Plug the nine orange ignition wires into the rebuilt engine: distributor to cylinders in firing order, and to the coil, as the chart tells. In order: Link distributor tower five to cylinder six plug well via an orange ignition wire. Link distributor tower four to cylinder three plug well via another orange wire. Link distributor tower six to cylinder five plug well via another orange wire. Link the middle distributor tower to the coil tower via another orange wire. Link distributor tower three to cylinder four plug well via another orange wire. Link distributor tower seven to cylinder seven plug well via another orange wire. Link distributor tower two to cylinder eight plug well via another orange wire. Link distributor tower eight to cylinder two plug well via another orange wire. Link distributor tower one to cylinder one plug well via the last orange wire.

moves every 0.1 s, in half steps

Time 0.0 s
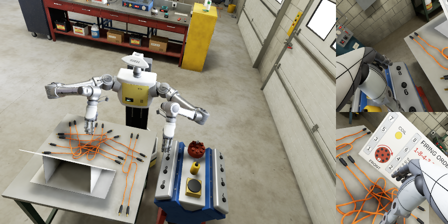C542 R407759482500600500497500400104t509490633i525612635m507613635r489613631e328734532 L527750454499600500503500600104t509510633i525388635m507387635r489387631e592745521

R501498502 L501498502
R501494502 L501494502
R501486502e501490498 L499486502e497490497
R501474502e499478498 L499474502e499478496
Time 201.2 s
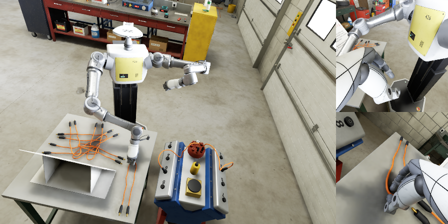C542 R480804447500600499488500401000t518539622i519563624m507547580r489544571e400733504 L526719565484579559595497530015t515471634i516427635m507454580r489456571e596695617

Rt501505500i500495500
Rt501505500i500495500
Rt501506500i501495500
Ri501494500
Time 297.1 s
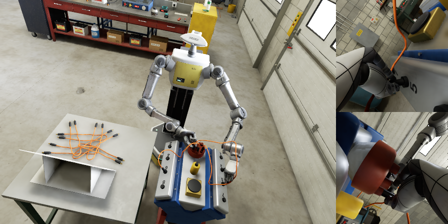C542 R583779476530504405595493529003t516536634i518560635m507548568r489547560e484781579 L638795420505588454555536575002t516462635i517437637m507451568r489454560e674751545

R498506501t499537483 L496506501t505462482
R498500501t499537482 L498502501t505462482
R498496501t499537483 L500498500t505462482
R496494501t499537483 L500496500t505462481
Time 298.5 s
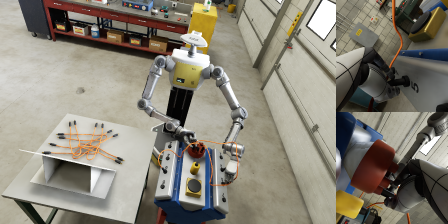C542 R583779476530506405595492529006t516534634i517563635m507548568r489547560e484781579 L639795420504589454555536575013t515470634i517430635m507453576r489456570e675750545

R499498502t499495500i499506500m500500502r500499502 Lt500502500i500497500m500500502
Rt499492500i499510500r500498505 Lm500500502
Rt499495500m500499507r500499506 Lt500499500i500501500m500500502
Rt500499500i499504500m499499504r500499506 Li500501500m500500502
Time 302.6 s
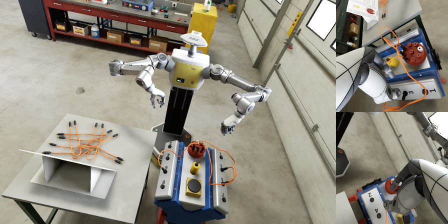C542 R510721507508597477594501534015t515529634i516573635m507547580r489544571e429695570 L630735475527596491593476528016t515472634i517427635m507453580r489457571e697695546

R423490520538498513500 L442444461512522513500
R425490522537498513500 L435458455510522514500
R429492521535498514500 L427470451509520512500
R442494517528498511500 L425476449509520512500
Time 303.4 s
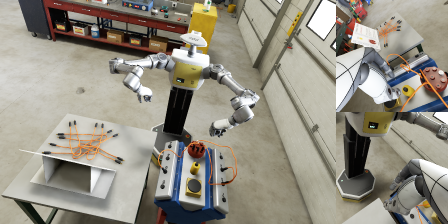C542 R486719514493599515593501537015t515529634i516573635m507547580r489544571e430691569 L600720453506600502600494494016t515472634i517427635m507453580r489457571e662692521

L460488475504510507500
L480494489
L494496500498502501500
hold
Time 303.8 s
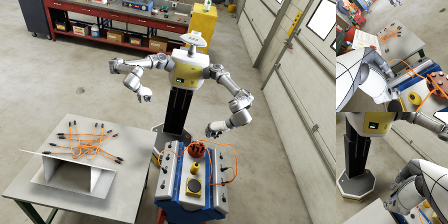C542 R486719514493599515593501537015t515529634i516573635m507547580r489544571e430691569 L594719449503600504599498489016t515472634i517427635m507453580r489457571e652691518

L503498503
R501500502
hold
L502500501
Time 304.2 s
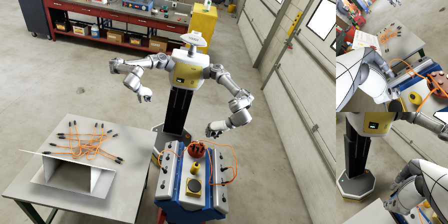C542 R486719514493599515593501537015t515529634i516573635m507547580r489544571e430691569 L594719449503600503599498488016t515472634i517427635m507453580r489457571e652691518

R502500501 L505500503
hold
L505498503
hold
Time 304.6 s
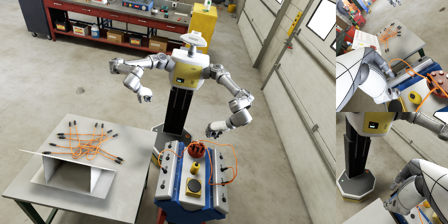C542 R486719514493599515593501537015t515529634i516573635m507547580r489544571e430691569 L594719449503600503599498488016t515472634i517427635m507453580r489457571e653691518

hold
hold
B500495500
B501487500
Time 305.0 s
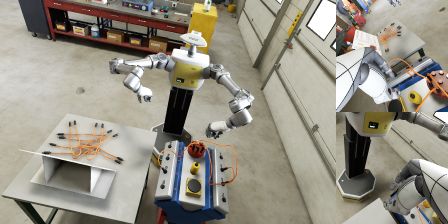C542 R485719514493599515593501537015t515529634i516573635m507547580r489544571e430691569 L594719449502600503599498488016t515472634i517427635m507453580r489457571e652691518

R499500502 B501478500
B501469500
B502460500
B503452500
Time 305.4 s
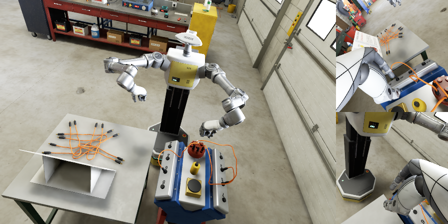C542 R474719515493599515593501537015t515529634i516573635m507547580r489544571e418691570 L582719450502600503599498488016t515472634i517427635m507453580r489457571e640691519

B503445499
B503440499
B503435500
B503431500
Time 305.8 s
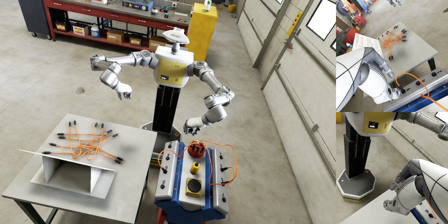C542 R449719517493599515593501537015t515529634i516573635m507547580r489544571e393691572 L558719452502600503599498488016t515472634i517427635m507453580r489457571e615691520

B503429499
B503428499
B503429500
B504430500
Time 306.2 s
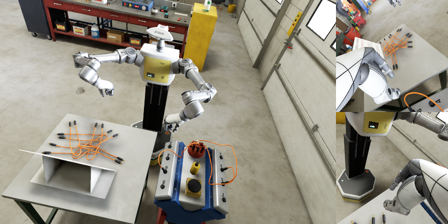C542 R419719520493599515593501537015t515529634i516573635m507547580r489544571e363691575 L527719455503600503599498488016t515472634i517427635m507453580r489457571e586691523

B504434499
B503438499
B502443500
B502449500
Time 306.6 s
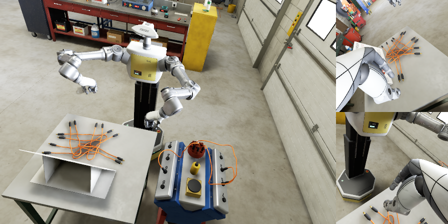C542 R395719522493599515593501537015t515529634i516573635m507547580r489544571e337691577 L503719456503600503599497488016t515472634i517427635m507453580r489457571e559691525

B502457500
B502466499
B501474499
B501484500
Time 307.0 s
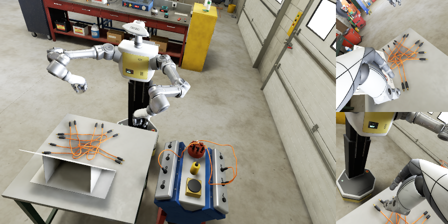C542 R377719524493599515593501536015t515529634i516573635m507547580r489544571e322691579 L485719458503600503599497488016t515472634i517427635m507453580r489457571e544691526

B501493500
hold
hold
hold
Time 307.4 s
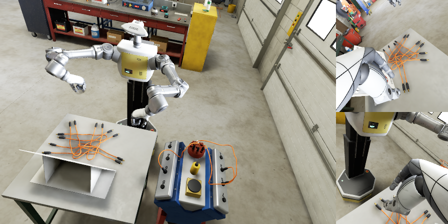C542 R376719524493599515593501536015t515529634i516573635m507547580r489544571e320691579 L484719458503600503599498488016t515472634i517427635m507453580r489457571e542691526

hold
hold
hold
hold
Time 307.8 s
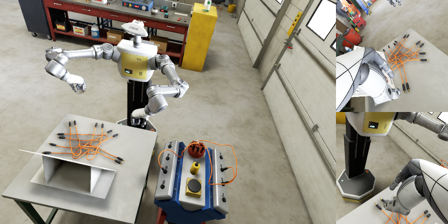C542 R375719524493599515593501536015t515529634i516573635m507547580r489544571e320691579 L483719458503600503599498488016t515472634i517427635m507453580r489457571e542691526

hold
R499510498
R492526492
R483548482
